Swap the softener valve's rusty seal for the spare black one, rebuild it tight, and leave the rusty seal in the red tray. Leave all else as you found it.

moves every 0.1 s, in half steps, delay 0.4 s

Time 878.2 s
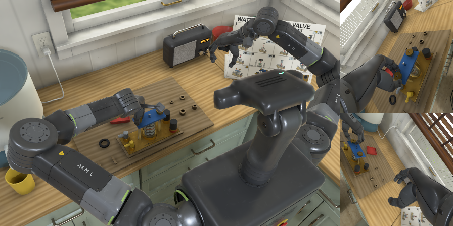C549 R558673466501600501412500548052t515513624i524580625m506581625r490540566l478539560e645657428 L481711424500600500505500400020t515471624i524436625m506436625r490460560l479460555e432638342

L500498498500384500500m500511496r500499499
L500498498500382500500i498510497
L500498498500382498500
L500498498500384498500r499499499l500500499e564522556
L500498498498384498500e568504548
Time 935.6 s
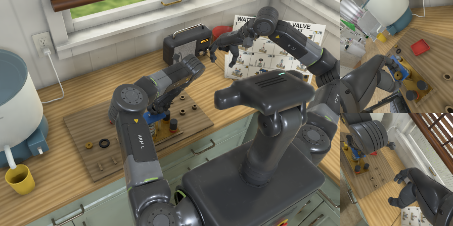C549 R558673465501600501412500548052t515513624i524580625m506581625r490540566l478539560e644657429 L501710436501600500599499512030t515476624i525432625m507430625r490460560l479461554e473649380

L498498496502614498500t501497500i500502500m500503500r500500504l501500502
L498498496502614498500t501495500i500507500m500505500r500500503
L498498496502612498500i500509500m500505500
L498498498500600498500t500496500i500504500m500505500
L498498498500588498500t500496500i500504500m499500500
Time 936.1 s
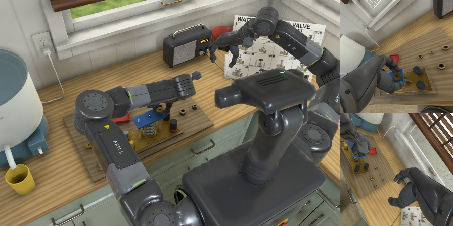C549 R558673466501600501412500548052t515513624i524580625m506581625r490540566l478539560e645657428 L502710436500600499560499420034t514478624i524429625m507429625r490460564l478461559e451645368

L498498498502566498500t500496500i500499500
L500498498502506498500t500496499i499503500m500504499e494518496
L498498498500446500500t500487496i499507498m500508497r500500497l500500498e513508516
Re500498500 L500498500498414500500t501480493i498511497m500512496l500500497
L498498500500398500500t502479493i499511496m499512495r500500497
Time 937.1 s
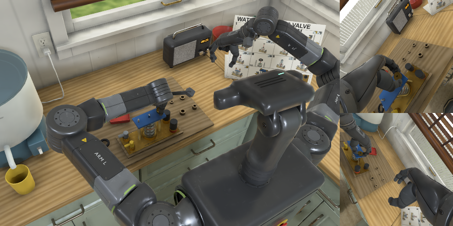C549 R558673466501600501412500548052t515513624i524580625m506581625r490540566l478539560e645656428 L501710436501600500531499405019t515470624i524437625m506435625r490460563l479461557e448647365

L500498496498384500500r500499497l500500498
L500498496498384500500
Re502500500 L500498496498386500500e585504529
L502498494498384500500t502488497i499506499m500507498e589480523
L502498494500384502500t500499500i500501500m500501500r500501501l500500501e591476519
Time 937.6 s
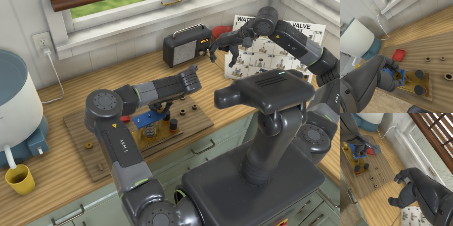C549 R558673466501600501412500548052t515513624i524580625m506581625r490540566l478539560e645656428 L501710436501600500598499480019t515470624i524437625m506435625r491460559l479461554e470651379

L502498496500426500500t499501500i500499500m500499500e560486510
L502498496500516498500t498501500m500498500e498490498
L500500496500586498500t499502499i499499499m500498499e446506490
L498498496502614498500t499503500i499498500m500497500e419516483
L498498496502616498500t500505500i499495500m500495500r500500502l500500502e419506477
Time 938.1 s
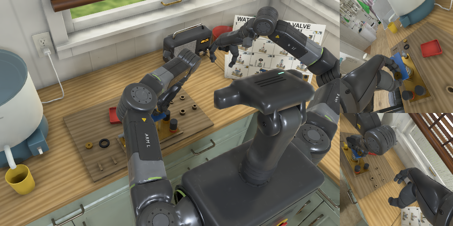C549 R558673466501600501412500548052t515513624i524580625m506581625r490540566l478539560e645656428 L501710436500600500566500575022t517471624i525435626m506434626r491460558l479460553e489648385

L500494498502616500500i500495500m500497500r500500503e421498471
L502498498502616500500t500503500i500497500r500501503e425478464
L500496498502614498500r500500502l500500502e421474457
L498496496502614500500r499499504e414488449
L498498496502614500500r499499504l500500502
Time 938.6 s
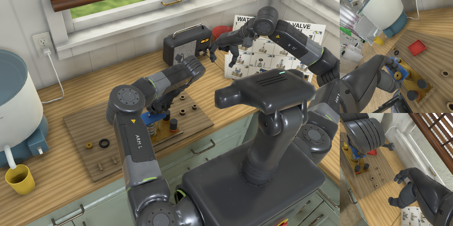C549 R558673466501600501412500548052t515513624i524580625m506581625r490540566l478539560e645657428 L501710436501600499600499504030t515476624i524431626m506430626r491460559l479460554e471649380

L498498496500616498500l500500502
L498498496500616498500
L498498496502608498500t500496500i500506500m500505500r500500501l501501502
L498498498502594498500e463486457
L498498498500586498500i500506500m500505500e485458472
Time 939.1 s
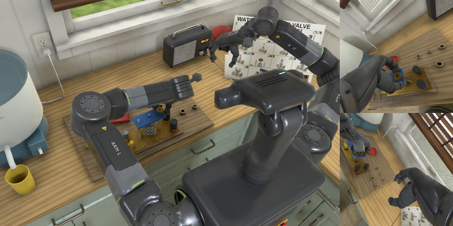C549 R558673466501600501412500548052t515513624i524580625m506581625r490540566l478539560e645656428 L502710436500600500554500416033t515477624i524429626m506429625r490460565l478460557e450646366

L498496500502562498500t500497501i500505500m500501500e498462486
L498496500502530496500t500497501
Lt500496500
L496498498t500495498i499503499m500504499
Lt501488496i499507497m500507497r500500497l500499498
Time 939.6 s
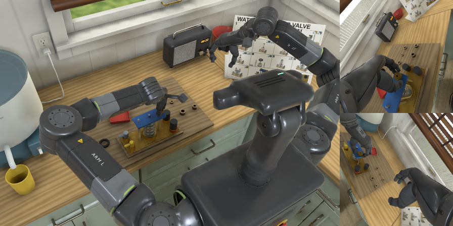C549 R558673466501600501412500548052t515513624i524580625m506581625r490540566l478539560e645656428 L501710436499600499469499405024t515474624i524435626m506433626r490460566l479461559e441641357

L498498498500484500500t501481494i498511496m500511496l501500497e502504504
L498498498500454502500t501481494r500500497e502524510
L498498498500432502500t501481494r500500497l501499498e505546518
L498498498502416500500t501484495i499509497m500508497r500500497l501500498e521536531
L498498498502402500500t501482495i499510497m499509497l500500498
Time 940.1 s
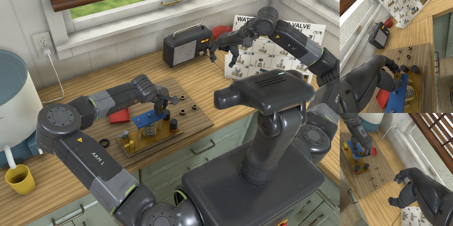C549 R558673466501600501412500548052t515513624i524580625m506581625r490540566l478539560e645656428 L501710436501600500463500407020t516472624i524438625m506435625r490460565l479461558e441642356

L500498498500390500500t501480494i498511497m499510497r500500497l500500498
L500496498500384500500t501479493m499510496l500500498
L500498498498384500500i497511496r500499497l500499498
L498498496498382500500l500499498e590502559
L500498496498384500500e590518553
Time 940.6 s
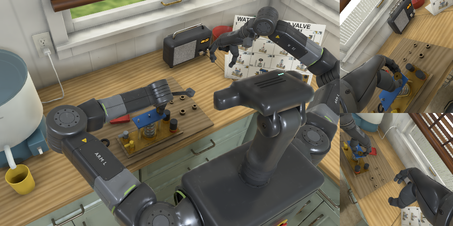C549 R558673466501600501412500548052t515513624i524580625m506581625r490540566l478539560e645657428 L501710436501600501533500405019t516471624i525438625m506435625r490460561l479461555e449648366

L500498496498384502500t502479493r500499499l500499499
L500500496498386500500
Re500502500 L500498496500386500500e583502529
L500500494500384500500i499512496r499499499l500499499e587480523
L500498494498386500500e589474517
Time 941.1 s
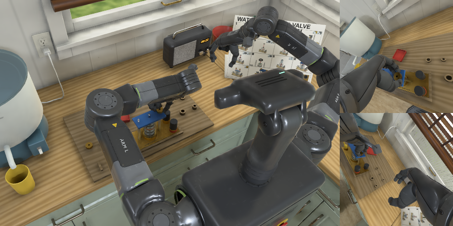C549 R558674466501600501412501548052t515513624i524580625m506581625r490540566l478539560e644657429 L501710436500600501600500492019t515471624i523438625m505435625r490460558l478459552e470651380

Re504496498 L502496496500408500500e572490514
L502494498502452500500t500479493r500498499
L502496496502484498500
hold
L502500498500502498500
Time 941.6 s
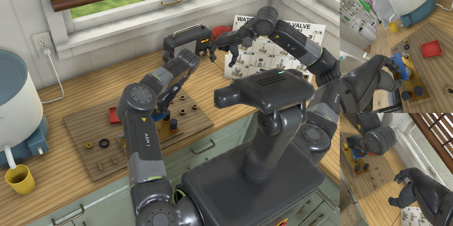C549 R558674466501600501412500548052t515513624i524580625m506581625r490540566l478539560e644657429 L501710436500600500567500574019t516471624i525438625m505436625r490458556l478458551e490649385

hold
hold
L502498496t501482494
L502494496
L502490496t501484495i497511497m501509497e508486500
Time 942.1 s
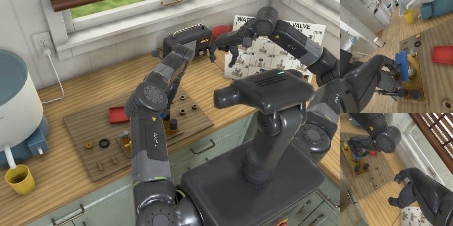C549 R558673466501600501412500548052t515513624i524580625m506581625r490540566l478539560e645656428 L501710436500600500556500583019t515470624i525437625m505435625r490457556l478458550e491649385

L502488496e510484500
L502486496e506488498
L502488496t501485495
L500490498
Lt502490498i498507498m499506498
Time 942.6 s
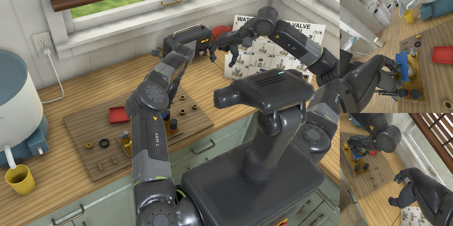C549 R558673466501600501412500548052t515513624i524580625m506581625r490540566l478539560e645657428 L501709436500600500556500583019t515470624i524437626m506434626r490457556l478458550e492647385

L496496496t502489497
Li499506498
Lm500505498
hold
L500496496500502500500
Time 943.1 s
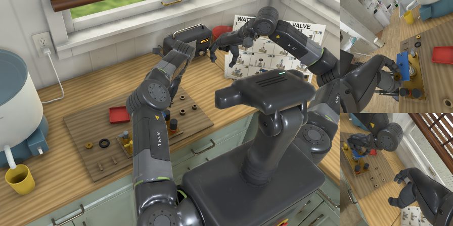C549 R558673466501600501412500548052t515513624i524580625m506581625r490540566l478539560e645657428 L501707436500600500557500582020t515472624i523438626m506435625r490457556l478458550e492646385

L498482496500514500500
L492466496500530500500
L468466495500546500500e458472487
L438476494500560500500t502488497e421486481
L412488495500568500500t502486496i498507497m500506497e397498471
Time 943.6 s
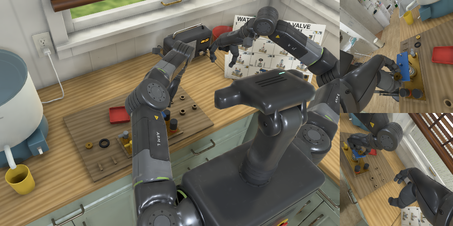C549 R558673466501600501412500548052t515513624i524580625m506581625r490540566l478539560e645657428 L501706436500600500560500580020t515472624i524438625m506435625r490457556l478458550e492645385

L396496495500572500500t502484495i498508497m500507497e387508462
L392500496500574500500t502483495i498509497e390500452
L394502496500574502500e396492439
L396502495502576502500e402482429
L398510495500576500500e407492425
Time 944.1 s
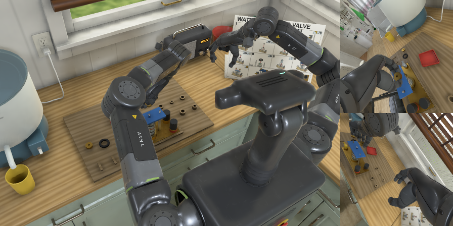C549 R558673466501600501412500548052t515513624i524580625m506581625r490540566l478539560e644657429 L484701436500600500592500538020t515472624i524438625m506435625r490457556l478458550e470641378

L408524495500576500500
L418544495500576500500
L438572496500570500500
L456590497502564500500
L474598497502556500500
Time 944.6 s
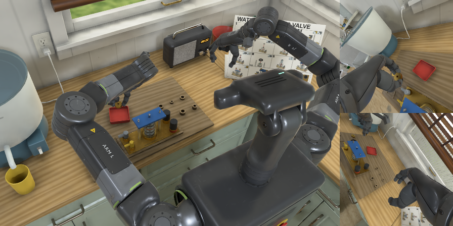C549 R558673465501600501412500548052t515513624i524580625m506581625r490540566l478539560e645657428 L458704436500600500596500471019t515471624i524438625m506435625r490457556l478458550e445639360

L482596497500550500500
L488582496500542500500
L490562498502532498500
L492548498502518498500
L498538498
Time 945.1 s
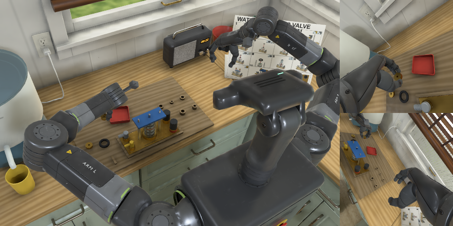C549 R558673466501600501412500548052t515513624i524580625m506581625r490540566l478539560e645657428 L447726435499600499565500424019t515471624i524438625m506435625r490457556l478458550e433651348

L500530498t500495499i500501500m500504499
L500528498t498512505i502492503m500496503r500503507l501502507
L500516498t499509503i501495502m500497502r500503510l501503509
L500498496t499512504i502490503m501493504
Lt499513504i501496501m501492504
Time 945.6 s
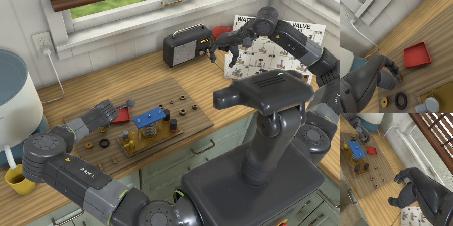C549 R558673466501600501412500548052t515513624i524580625m506581625r490540566l478539560e645657428 L445739435500600500552500415000t517457620i522446623m506442622r490457556l478458550e432658346

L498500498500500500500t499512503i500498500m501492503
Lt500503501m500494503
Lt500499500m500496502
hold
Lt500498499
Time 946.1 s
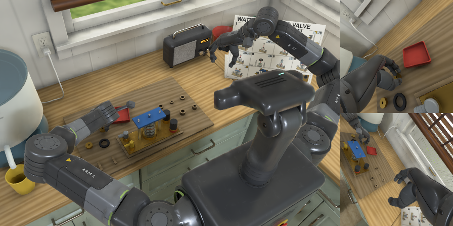C549 R558673466501600501412500548052t515513624i524580625m506581625r490540566l478539560e645657428 L445739436500600501552501415019t515471625i524438625m507436626r490460566l479461559e432658346

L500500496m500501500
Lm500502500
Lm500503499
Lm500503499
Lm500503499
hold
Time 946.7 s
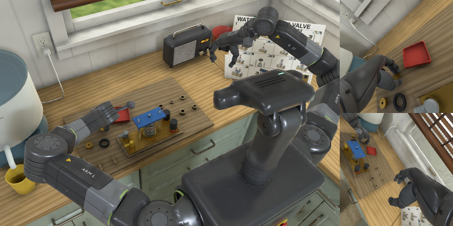C549 R558673466501600501412500548052t515513624i524580625m506581625r490540566l478539560e645657428 L445739436500600501553501415018t515469624i523438625m506434627r490460566l479461559e432659346

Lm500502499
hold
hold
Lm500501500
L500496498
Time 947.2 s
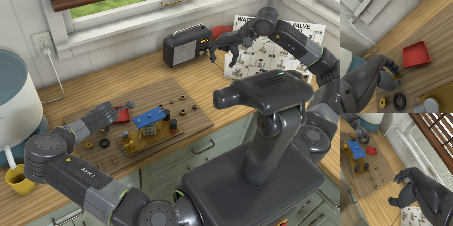C549 R558673466501600501412500548052t515513624i524580625m506581625r490540566l478539560e645657428 L445739436500600500553500415016t515469624i523438625m507438626r490460566l479461559e432659346

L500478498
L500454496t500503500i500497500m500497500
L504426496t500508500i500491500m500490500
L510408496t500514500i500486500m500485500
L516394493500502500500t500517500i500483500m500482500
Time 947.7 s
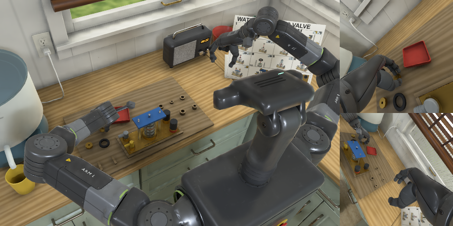C549 R558673466501600501412500548052t515513624i524580625m506581625r490540566l478539560e645657428 L445739436500600500553500415015t515469624i523438625m506439625r490460566l479461559e432658346

L522390493t500517500i500483500m500483500
L540398491i500489500
L562412488e514448504
L586442485500502500500e521458517
L602470485e527470531
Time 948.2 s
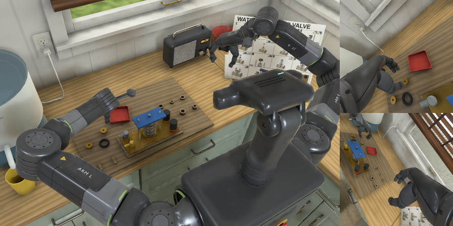C549 R558673466501600501412500548052t515513624i524580625m506581625r490540566l478539560e645657428 L448718435500600501552501415047t515484624i524422625m507422625r490460566l479461559e431646342

L610492484
L610500484
L603504483500500498500
L590506485
L562512488
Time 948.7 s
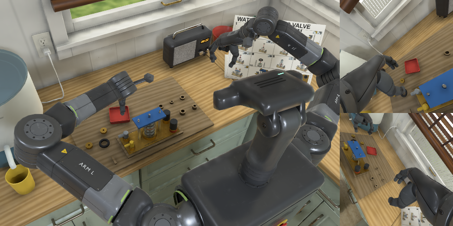C549 R558673466501600501412500548052t515513624i524580625m506581625r490540566l478539560e645657428 L468702432499600501551501414064t515493624i524414625m507413625r490460566l479461559e436637348

L536518491
L514514496
hold
hold
L500498496
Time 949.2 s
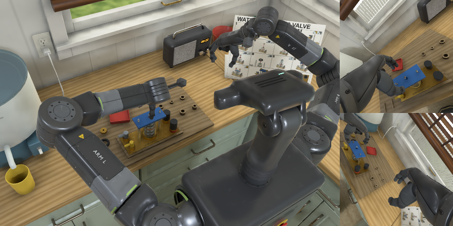C549 R558673466501600501412500548052t515513624i524580625m506581625r490540566l478539560e645657428 L491705429500600501551501414064t515493624i524414625m507413625r490460566l479461559e444636357

L500500496
L500516500
L500534502498498500500t500498500i500502500m500502500
L500542502t500494500
L498534502t500498500
L498520498i500501500m500501500
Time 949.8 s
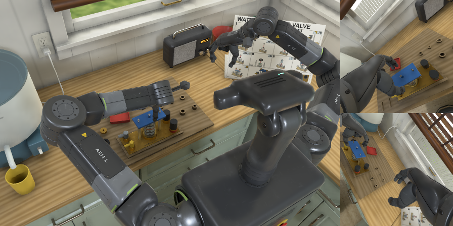C549 R558673466501600501412500548052t515513624i524580625m506581625r490540566l478539560e645657428 L491706429500600501551501414064t515493624i524414625m507413625r490460566l479461559e444637359

L500506496
hold
Lt500498500i500502500m500502500
Lt500492500i500508500m500508500
Lt500488500i500512500m500512500
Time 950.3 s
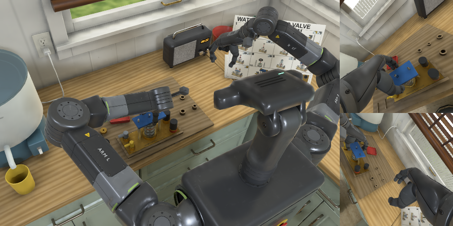C549 R558673466501600501412500548052t515513624i524580625m506581625r490540566l478539560e645657428 L491715430500600500552500415059t515490624i524416625m507415625r490460566l479461559e445642361

Lt500488500i500512500m500512500
Lt500498500i500500499m500500499
Lt501492499i499501499m500501498r500500498l500500498
Lt501487498i499503499m499503498r500500497l501500497
Lt501488499
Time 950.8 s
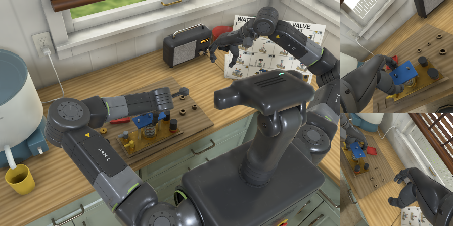C549 R558673466501600501412500548052t515513624i524580625m506581625r490540566l478539560e645657428 L491714430500600500552500415050t515486624i524421626m507421626r490460566l479461559e445642361

Lt501489499i500507500m500507500r500500497l501499497
Lm500507499r500500497
Ll500500498
L498496498r500500497l500500498
L498484498
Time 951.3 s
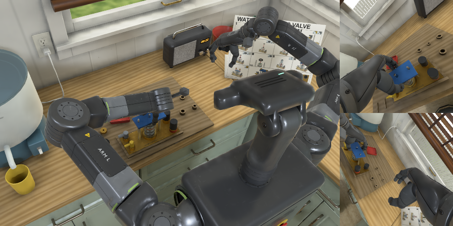C549 R558673466501600501412500548052t515513624i524580625m506581625r490540566l478539560e645657428 L492714430500600500552500415050t515485624i523420625m506420625r490460562l479461556e445642361

L500468498t500488498r500499497l500499498
L500458496
L498456496
L494452494r500499499l500499499
L490452488
